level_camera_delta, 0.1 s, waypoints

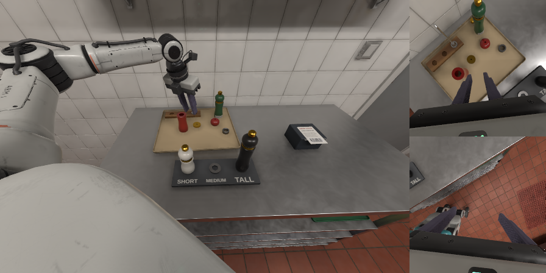R 475 180 -24, 0 100 0, 81 0 -59, 128. L -64 336 535, 14 96 24, 87 -1 -50, 35. Base. Head 36 43. Camera 504, 0 68 73, 100 0 0

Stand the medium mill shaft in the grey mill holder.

R500500500 L500524577512470496500 B500500500 E498499
